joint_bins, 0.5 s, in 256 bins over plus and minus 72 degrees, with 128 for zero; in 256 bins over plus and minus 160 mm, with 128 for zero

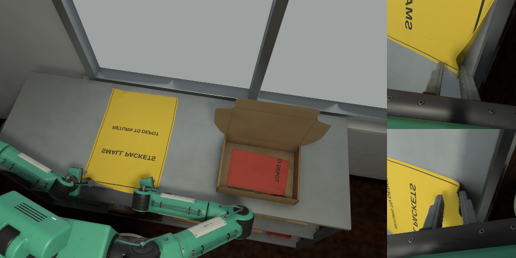R joints 48 49 -89 137 16 -88 163, 417 -166 37, 54 1 -84, -81 -28 -52, 26. L joints 79 38 -122 137 23 -84 25, 409 148 39, 53 0 -85, -85 -1 -53, 26. Torso joints 713. Base. Camera 9 -415 1457, 45 7 -89, 16 -99 0

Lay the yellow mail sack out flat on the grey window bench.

127 128 132 131 132 124 126 60 129 128 129 131 131 126 128 60 127 128 128 128
